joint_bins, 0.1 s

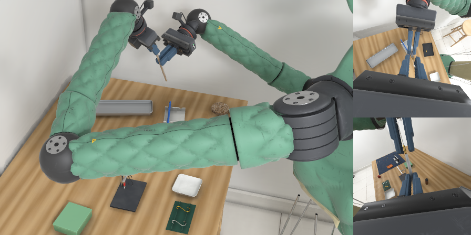R joints 40 14 -34 97 -87 76 -51, 753 119 1129, -18 93 -33, 98 20 1, 7. L joints 68 52 -61 112 95 -74 -29, 745 157 1190, 9 -55 -83, -99 -10 -4, 14. Torso joints 809. Camera -389 1003 2053, 60 -50 -63, -63 -78 3

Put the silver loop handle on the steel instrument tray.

128 128 128 128 128 128 128 0 129 130 125 133 118 132 169 33 129
